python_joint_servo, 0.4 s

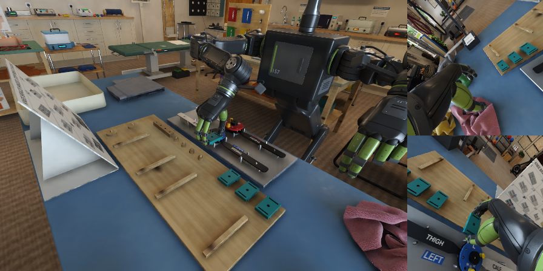R joints 92 11 -93 87 -125 79 -100, 554 40 82, 1 0 -100, 100 1 1, 53, tips 15 12 124, 24 80 125, 7 80 125, -10 42 56, -22 42 51. L joints 85 78 -66 107 77 -77 29, 481 392 181, -1 0 -100, -100 0 1, 71, tips 15 -4 125, 24 -89 125, 6 -90 126, -10 -40 66, -21 -39 60. Torso joints 324. Base. Camera 940 423 440, -56 -62 -55, -76 65 4
right.servo_j([1.599, 0.184, -1.621, 1.510, -2.183, 1.380, -1.747])
right.gripper.move(0.053)
right.move_thumb(0.015, 0.012, 0.124)
right.move_index(0.024, 0.080, 0.125)
right.move_middle(0.007, 0.080, 0.125)
right.move_ring(-0.010, 0.042, 0.056)
right.move_little(-0.022, 0.042, 0.051)
left.servo_j([1.485, 1.357, -1.150, 1.872, 1.337, -1.337, 0.511])
left.gripper.move(0.071)
left.move_thumb(0.015, -0.004, 0.125)
left.move_index(0.024, -0.089, 0.125)
left.move_middle(0.006, -0.090, 0.126)
left.move_ring(-0.010, -0.040, 0.066)
left.move_little(-0.021, -0.039, 0.060)
torso.move(0.324)
base.move(0.000, 0.000, 0.000)

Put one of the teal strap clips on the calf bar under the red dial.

right.servo_j([1.618, 0.481, -1.631, 1.916, -2.189, 1.443, -1.659])
right.gripper.move(0.038)
right.move_thumb(0.016, 0.029, 0.122)
right.move_index(0.023, 0.070, 0.124)
right.move_middle(0.007, 0.072, 0.124)
right.move_ring(-0.011, 0.042, 0.057)
right.move_little(-0.021, 0.042, 0.051)
left.servo_j([1.484, 1.358, -1.150, 1.870, 1.338, -1.336, 0.508])
left.move_index(0.024, -0.090, 0.125)
left.move_middle(0.006, -0.089, 0.125)
left.move_little(-0.021, -0.039, 0.059)
